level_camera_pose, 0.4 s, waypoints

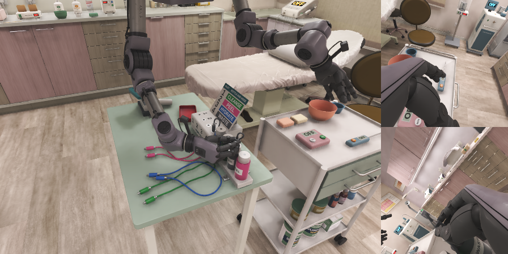R 149 485 618, 94 1 34, 34 1 -94, 8, tips 16 35 125, 21 57 127, 5 57 126, -12 43 55, -28 40 51. L 528 360 698, 36 71 -61, -68 -25 -69, 96, tips 15 12 123, 26 -105 124, 5 -106 125, -16 -106 122, -40 -102 103. Base. Camera 623, 0 57 82, 100 0 0
R537621404594501534534501406008t500500500i500500500m500500500r500500500l500500500 L632590424536571439432475431096t500500500i500500500m500500500r500500500l500500500 B500500500

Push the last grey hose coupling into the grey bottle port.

R537622405594502534534502406000t504540479i498476489m500480489r500499501 L632590425536571439432475431096
